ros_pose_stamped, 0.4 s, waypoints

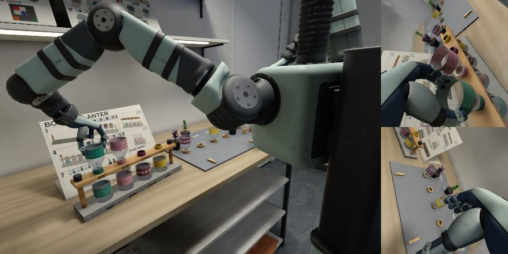R 389 -234 1133, 1 0 -100, 64 76 0, 81, tips 13 -10 103, 18 89 104, 3 90 105, -11 90 102. L 365 527 1001, 1 1 -100, -61 79 0, 49, tips 13 -8 104, 20 -70 105, 5 -69 105, -9 -36 46. Base. Camera -284 471 1218, 88 -38 -28, -41 -91 -5
right_pose: {position: {x: 0.3889, y: -0.2340, z: 1.1327}, orientation: {x: 0.343, y: 0.939, z: 0.001, w: 0.003}}
right_gripper: {position: 0.0806}
right_thumb: {thumb_x: 0.0125, thumb_y: -0.0104, thumb_z: 0.1033}
right_index: {index_x: 0.0177, index_y: 0.0890, index_z: 0.1043}
right_middle: {middle_x: 0.0033, middle_y: 0.0896, middle_z: 0.1053}
right_ring: {ring_x: -0.0105, ring_y: 0.0899, ring_z: 0.1022}
left_pose: {position: {x: 0.3649, y: 0.5269, z: 1.0010}, orientation: {x: -0.320, y: 0.947, z: 0.005, w: 0.007}}
left_gripper: {position: 0.0491}
left_thumb: {thumb_x: 0.0131, thumb_y: -0.0078, thumb_z: 0.1043}
left_index: {index_x: 0.0202, index_y: -0.0697, index_z: 0.1051}
left_middle: {middle_x: 0.0053, middle_y: -0.0693, middle_z: 0.1054}
left_ring: {ring_x: -0.0090, ring_y: -0.0359, ring_z: 0.0465}
base: {forward: 0.0000, left: 0.0000, turn_left: 0.000}

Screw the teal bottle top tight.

right_pose: {position: {x: 0.3884, y: -0.2351, z: 1.1327}, orientation: {x: 0.343, y: 0.939, z: 0.002, w: 0.003}}
left_pose: {position: {x: 0.3632, y: 0.5267, z: 1.0002}, orientation: {x: -0.315, y: 0.949, z: 0.005, w: 0.002}}
left_gripper: {position: 0.0345}
left_thumb: {thumb_x: 0.0122, thumb_y: -0.0198, thumb_z: 0.1042}
left_index: {index_x: 0.0192, index_y: -0.0626, index_z: 0.1051}
left_middle: {middle_x: 0.0053, middle_y: -0.0633, middle_z: 0.1044}
left_ring: {ring_x: -0.0090, ring_y: -0.0366, ring_z: 0.0465}
base: {forward: -0.0001, left: 0.0000, turn_left: 0.000}
